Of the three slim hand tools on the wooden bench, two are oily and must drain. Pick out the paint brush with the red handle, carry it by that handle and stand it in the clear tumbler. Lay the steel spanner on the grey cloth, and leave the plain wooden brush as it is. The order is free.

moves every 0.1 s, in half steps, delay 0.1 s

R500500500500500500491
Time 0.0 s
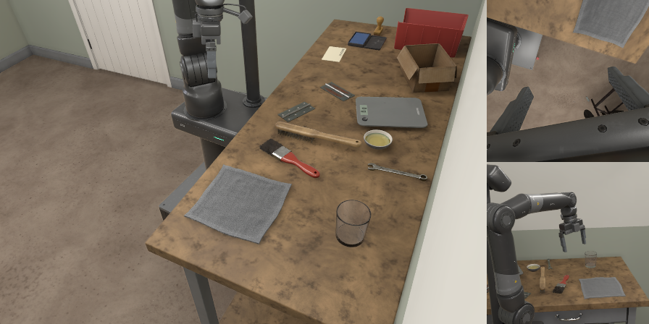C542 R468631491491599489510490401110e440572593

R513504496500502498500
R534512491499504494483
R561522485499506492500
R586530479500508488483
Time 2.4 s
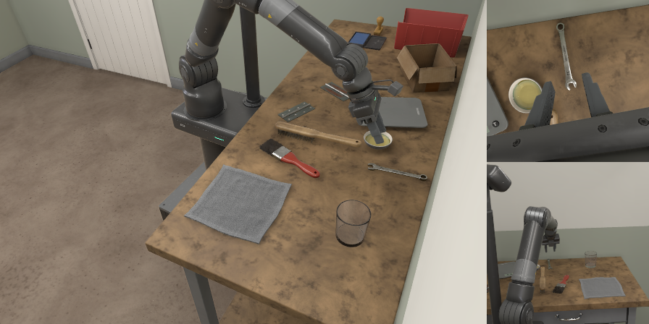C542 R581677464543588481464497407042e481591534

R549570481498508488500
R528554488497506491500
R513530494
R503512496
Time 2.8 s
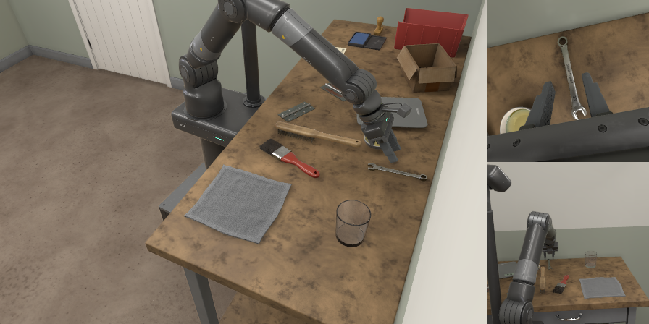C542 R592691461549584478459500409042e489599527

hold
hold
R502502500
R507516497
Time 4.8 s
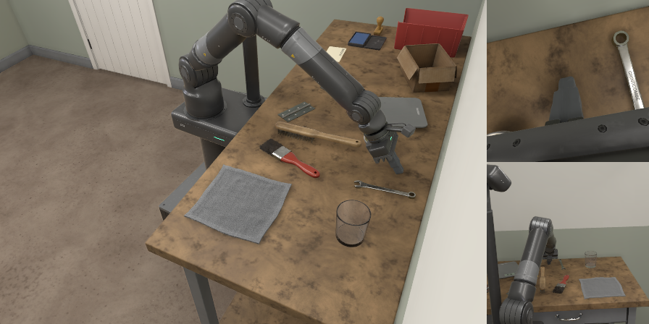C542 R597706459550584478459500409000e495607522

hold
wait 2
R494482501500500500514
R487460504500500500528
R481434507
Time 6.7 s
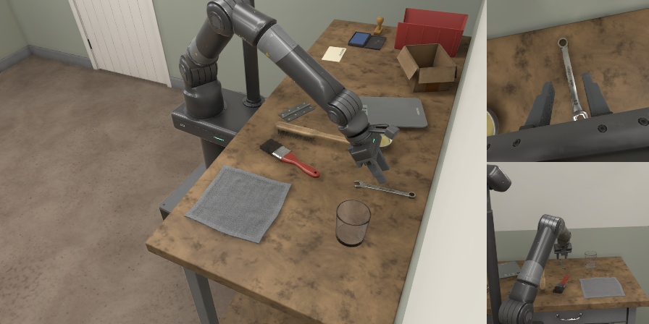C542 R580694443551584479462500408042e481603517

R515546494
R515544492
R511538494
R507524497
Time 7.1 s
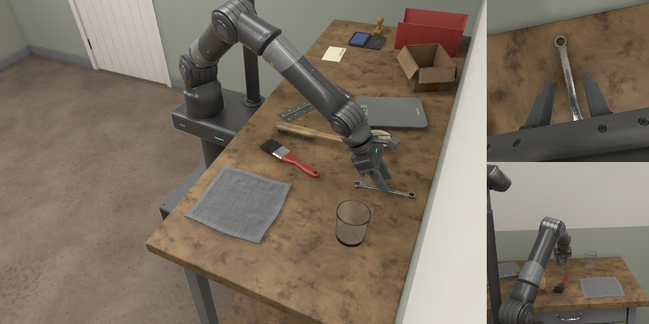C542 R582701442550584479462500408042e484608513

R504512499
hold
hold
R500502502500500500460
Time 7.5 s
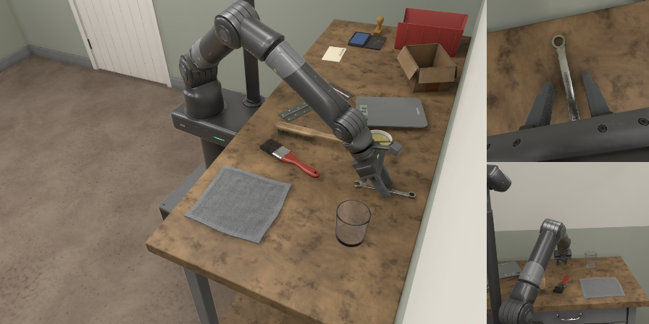C542 R584706442551584479462500408042e486610512

R500502502500500500460
R500502502500500500460
hold
R498502498500500500463
hold
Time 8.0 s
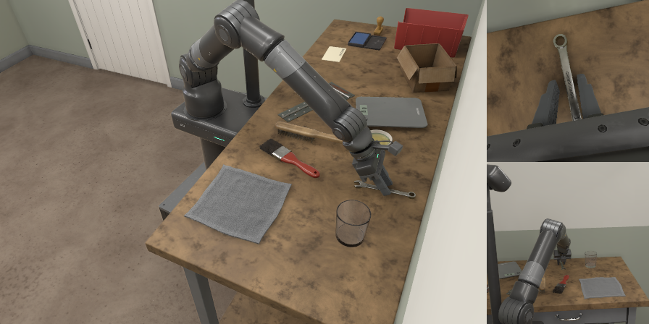C542 R584706442551583479462501408028e485610512

hold
hold
hold
hold
R500480500
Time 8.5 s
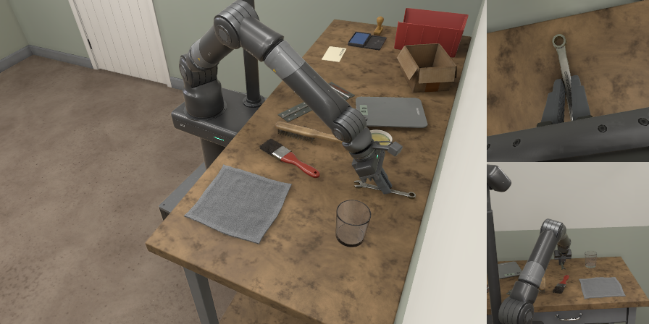C542 R584706442551583479462500408012e485610512

R496456499500504500500
R482428499500508500500
R464416501500512500500
R434428498500516500500
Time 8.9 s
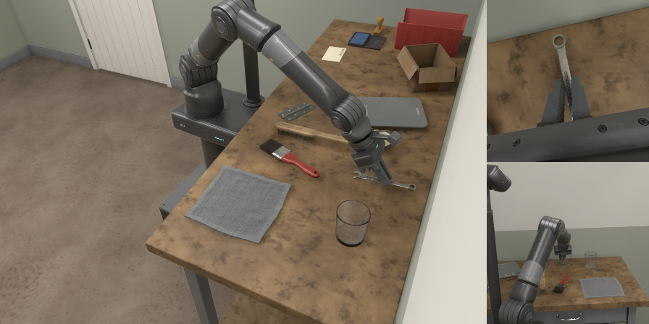C542 R581695442550583477458500409012e484606515

R411452497500520500500
R398476495502522500500
R393490496502524502500
R391498496500524502500
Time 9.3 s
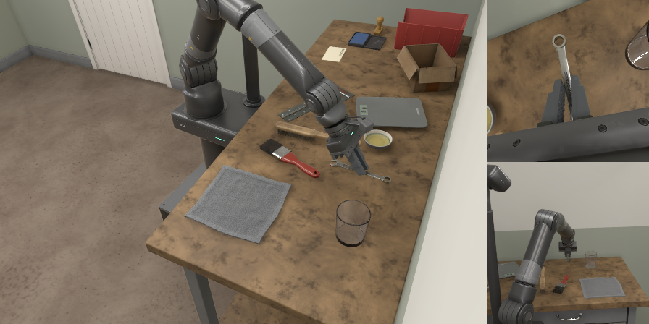C542 R561686440546584470444501417012e474594524

R393500498500522500500
R391502498500522500500
R391502498500522500500
R391504498500522500500
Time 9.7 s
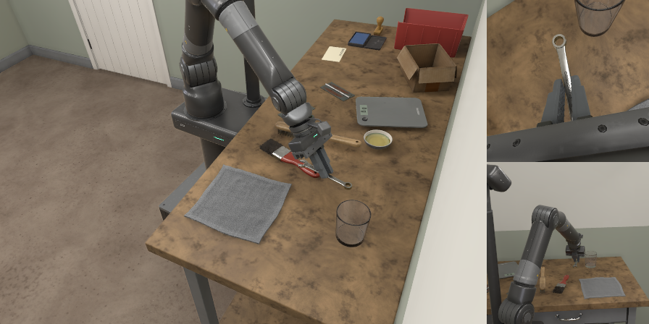C542 R538686439540583462431501428012e464587531

R393506498502524500500
R393508498502524502500
R391510496500522502500
R391512496500522500500
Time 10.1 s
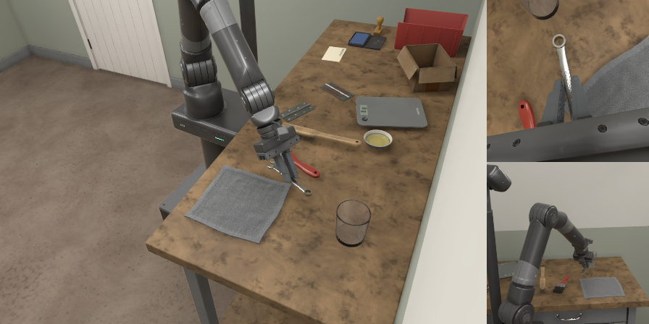C542 R514688438533584456419501441012e457582537

R393516498500524500500
R397516499500524500500
R403518498502520500500
R427514499502516500500
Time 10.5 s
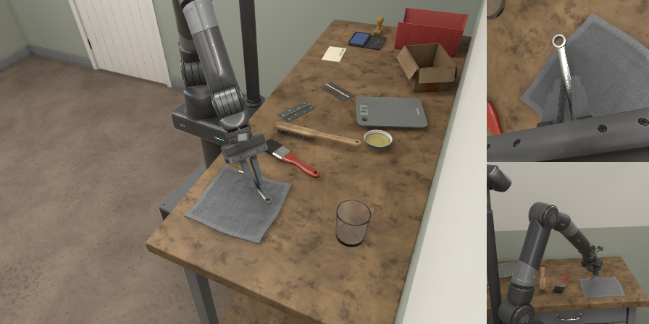C542 R491691437525584451410501456012e451580540

R454510499500512502500
R478504501
R492502501
hold
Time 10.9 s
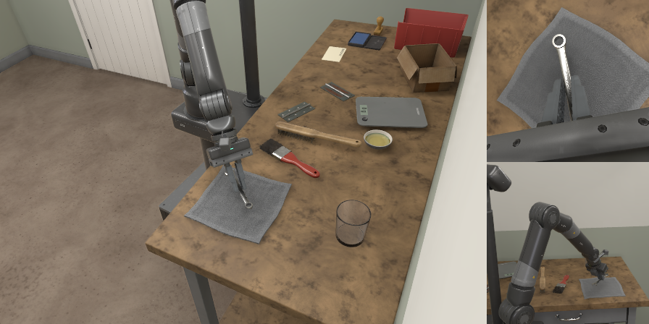C542 R482693436521584450408500462012e448580541

hold
R502514498
R500530498
R500540500
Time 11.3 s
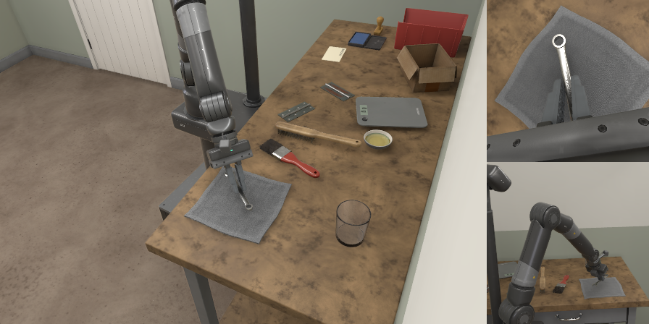C542 R482695436521584450408500462012e448580540

R500542502
R500534500
R500524500500500498530
hold
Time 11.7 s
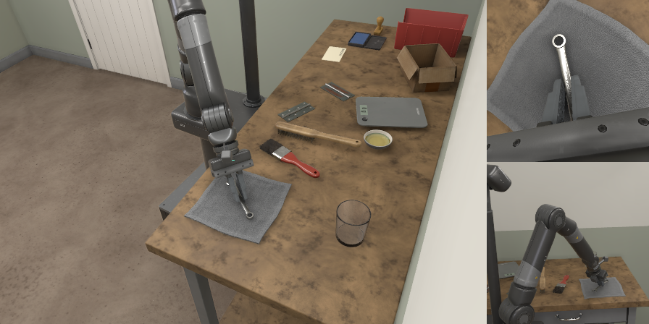C542 R482704436521584450408500462012e448583534

R498502502500500500500
hold
hold
hold
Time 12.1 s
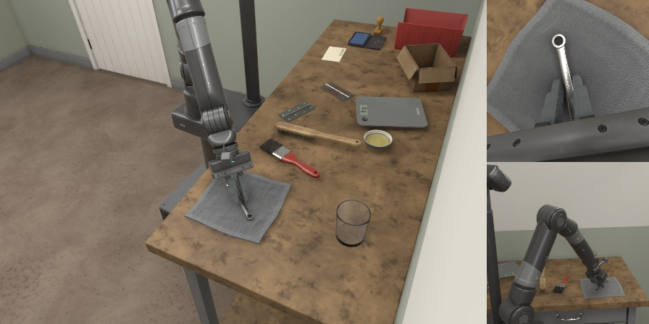C542 R482705436521584450408501462016e447583533

hold
hold
hold
hold
R499482504
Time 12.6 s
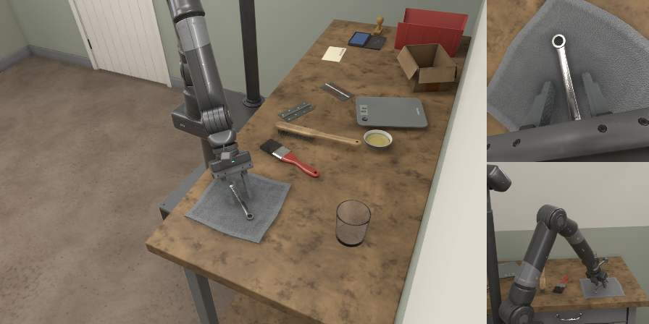C542 R482705436521584450408501462042e447583533

R498460512
R503436523502496500500
R512426530502494502514e510472568
R534432540504492503500e520476568
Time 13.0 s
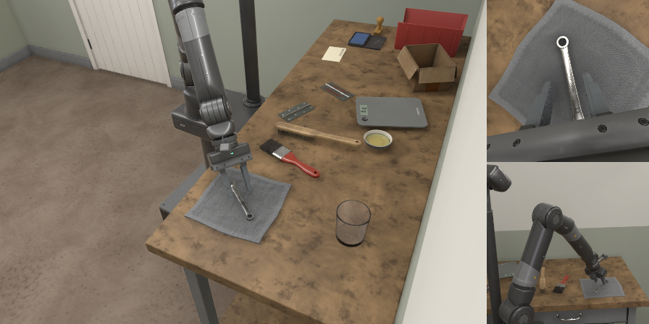C542 R482699438522584450408501461042e447580540

R560450547506488503500
R576474548506486503500
R586494545506484503500
R590504544506484503500
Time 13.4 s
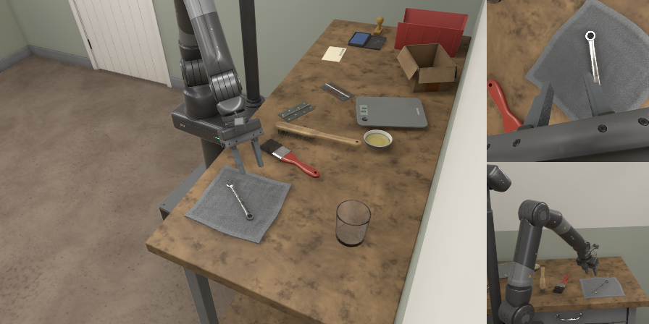C542 R493686449524586455412500453050e451576552

R590508544507484505500
R590510544507484505500
R589512542506484503500
R585518539506484503500
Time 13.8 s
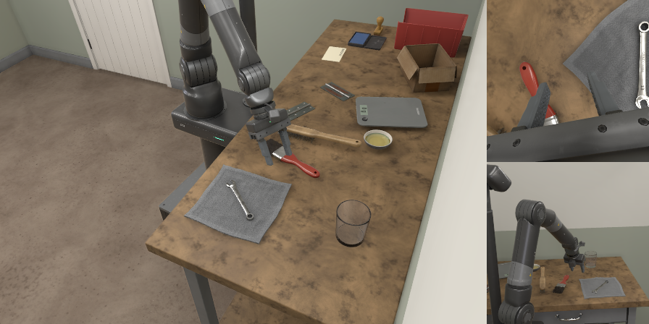C542 R513687459526589462418500443056e456576552

R578522534506484503500
R555524523506486503500
R530522513504490501500
R514514504
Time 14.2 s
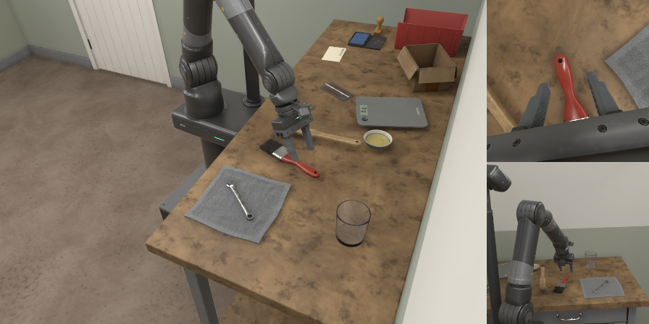C542 R528691466527591468424500435056e462578549

hold
hold
hold
R503516496
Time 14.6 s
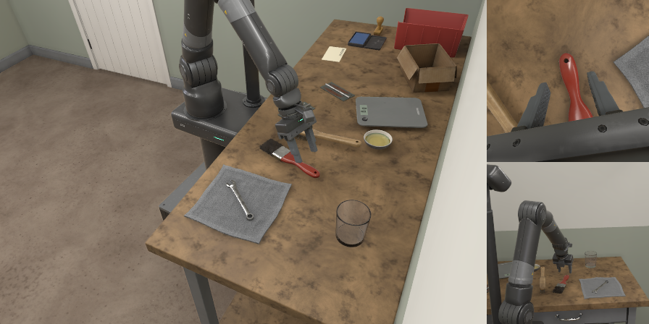C542 R530694467528591470426501432056e463579547

R505534495
R507546493
R507546491
R505538493
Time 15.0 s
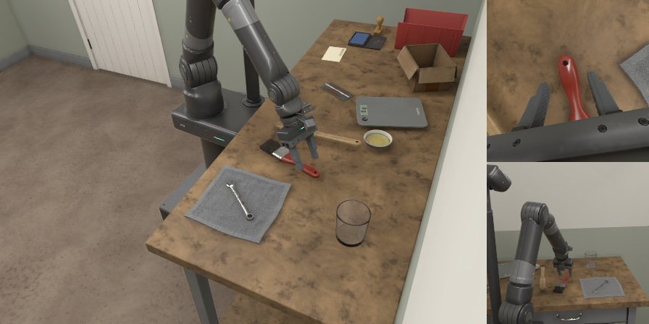C542 R532701466528591470426501432056e465581543

R503526496
R502512498
hold
hold
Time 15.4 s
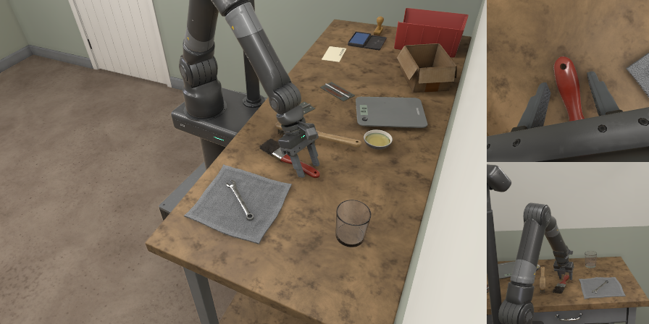C542 R532706465528591470426501432056e468584539

R500500500500500500460
R500500500500500500460
R500500500500500500460
R500498500500500500460
R500498500500500500460
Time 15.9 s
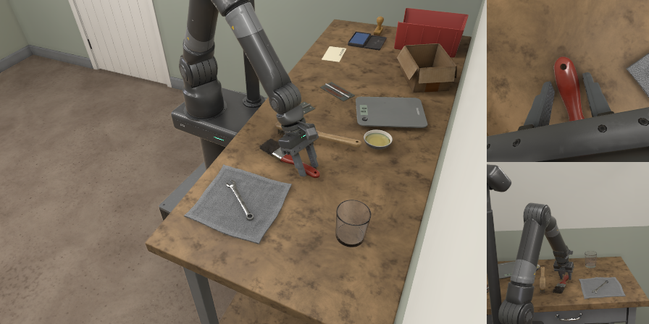C542 R532706465528591470426501432044e468584539

R500500500500500500465
hold
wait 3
R500476498498500500500
R501450494496500497500
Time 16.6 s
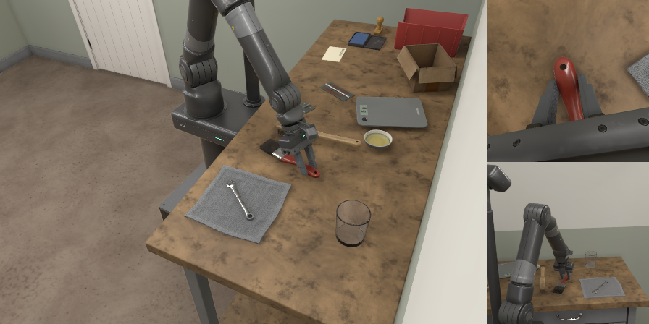C542 R532706465528591470426501432030e468584539

R506422485491502495500
R510406471487502490500
R517400452484502487500
R524406435480504485500
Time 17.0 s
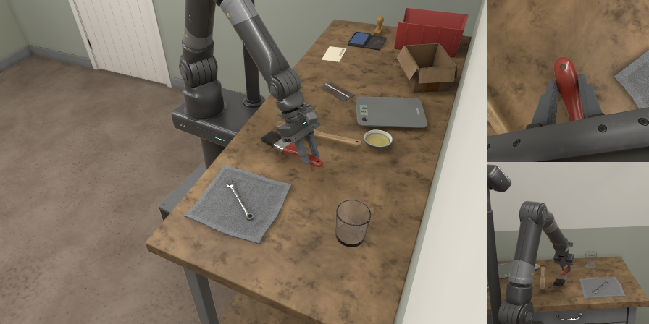C542 R534693463531589465426500433030e463580546

R531418426476506484500
R533424416472506482500
R534428412473504480500
R532430410471504479500
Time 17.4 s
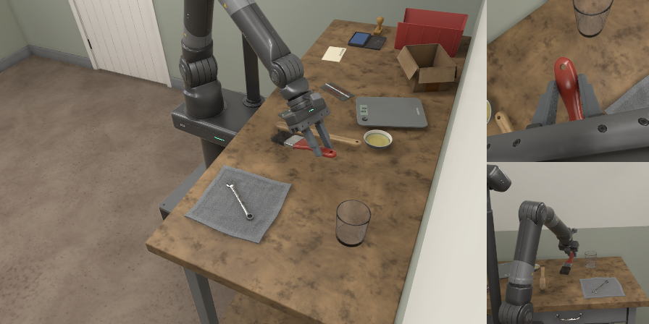C542 R540672446541576449423498436030e463579546

R532428410469506479500
R532428412469506479500
R529432413469504477500
R529438415469504477500
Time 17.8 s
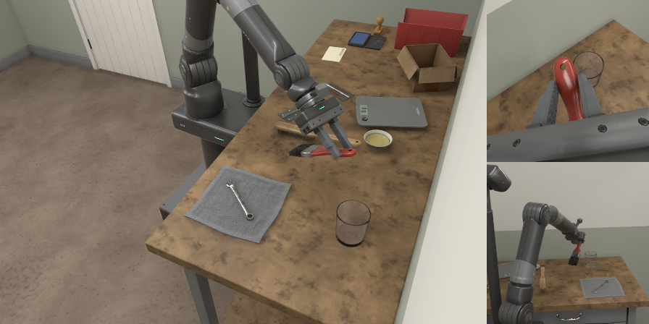C542 R548656426549556433420497439030e465582540

R526442419469506477500
R526446423469506477500
R522452424467506477500e517534452
R521460428467506477500
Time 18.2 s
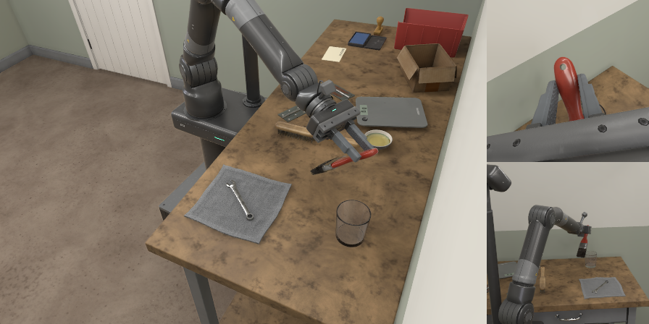C542 R554645411553534423418498443030e469588532

R518468434469506479500
R519474442471504479500
R513482455478504485500
R508490471485502490500
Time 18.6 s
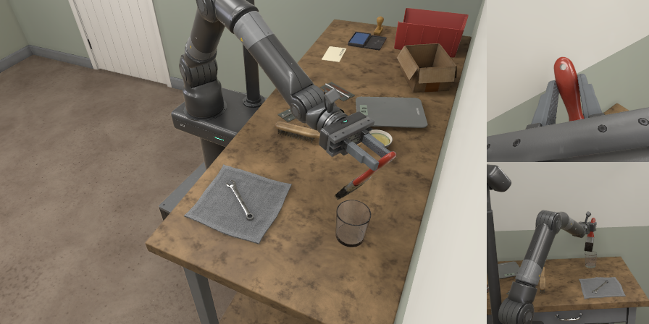C542 R558637395553506416415499447030e474597521

R506494487
R501500496498500498500
hold
hold
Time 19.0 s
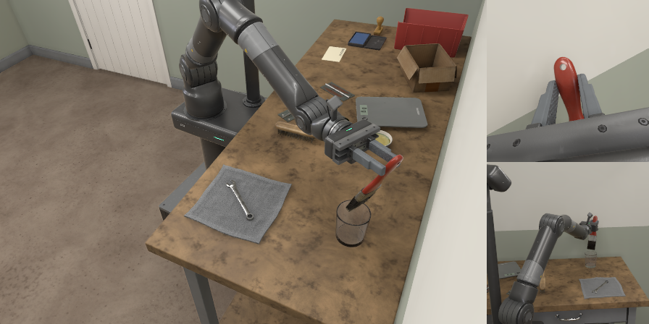C542 R560635390552495415415501448030e476600517

R498516502
R495534503
R495550505
R495558509
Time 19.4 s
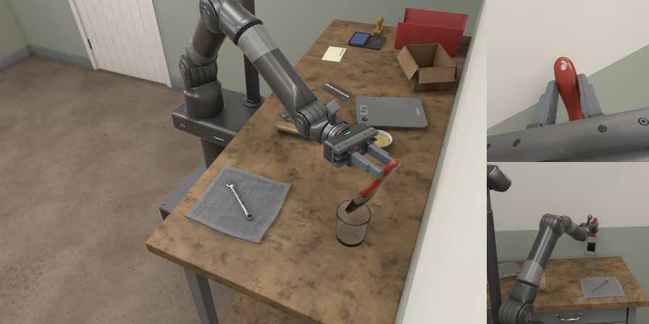C542 R560638390552495415415501448030e476601516

R495564509
R493560507
R495556505
R495548505
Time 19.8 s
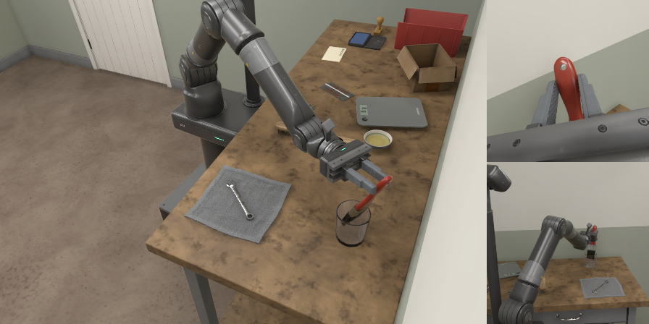C542 R558652392552495415415501448030e477604513

R497534506
R497524504500500500526
R498512502
R498502500
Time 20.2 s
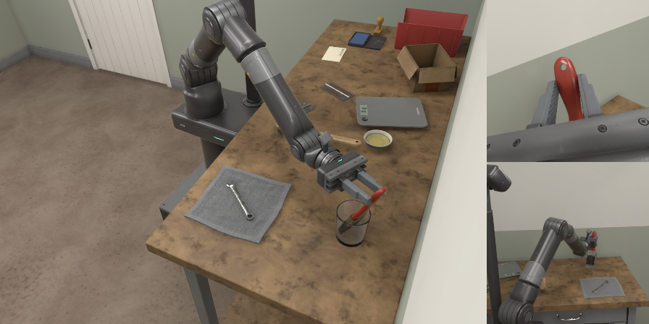C542 R558660393552495415415501448030e478607511

hold
hold
hold
hold
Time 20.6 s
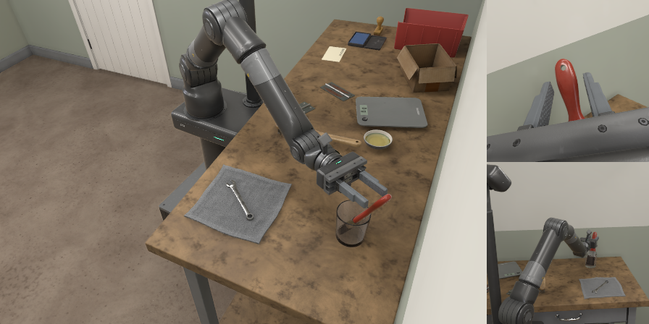C542 R557661393552495415415501448045e478607511

hold
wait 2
R492494513505500505500
R484486528513500508518
R473478544523500511500
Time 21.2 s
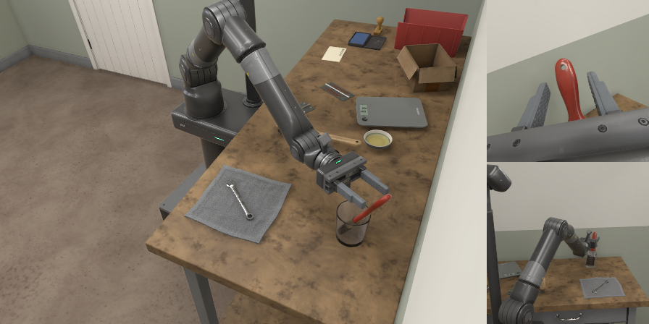C542 R557660394552497415415500448056e477605512

R467476558530500517536
R464470563532500519500
R465474559532502519540
R473480546524500514540
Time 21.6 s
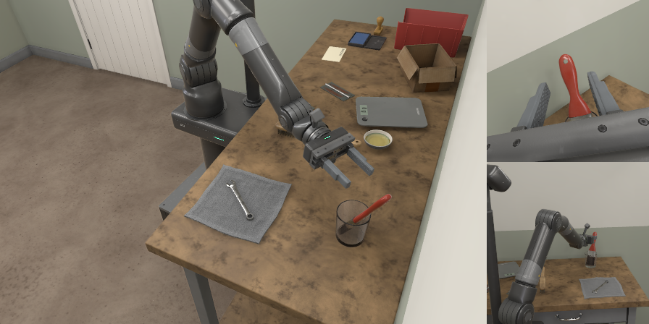C542 R551656404552516416415501448057e470592526

R483486532515500508540
R490494513507500505500
R499496504504500503500
hold
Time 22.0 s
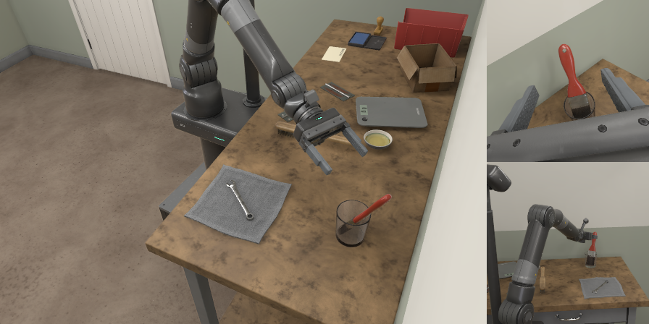C542 R546652413549533419415500448092e467586535

hold
hold
hold
hold
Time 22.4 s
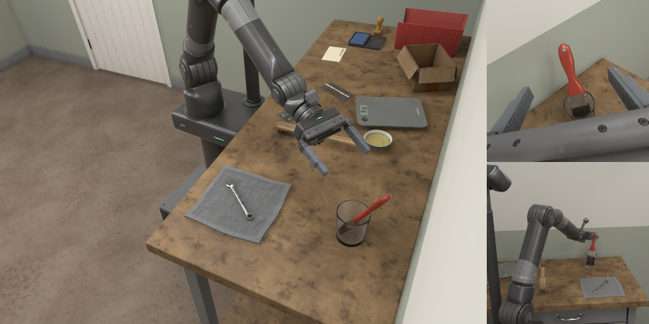C542 R545652413549534420415500448110e467585535

hold
hold
hold
hold
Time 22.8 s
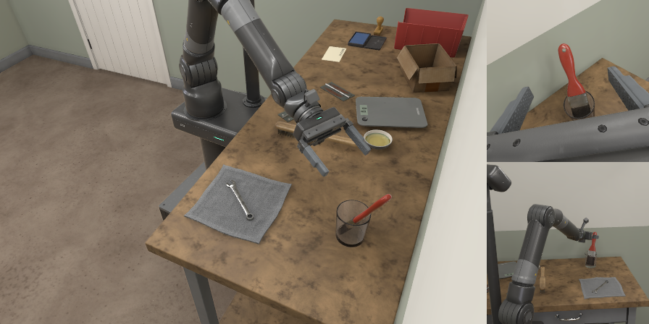C542 R545652413549534420415500448110e467586535

hold
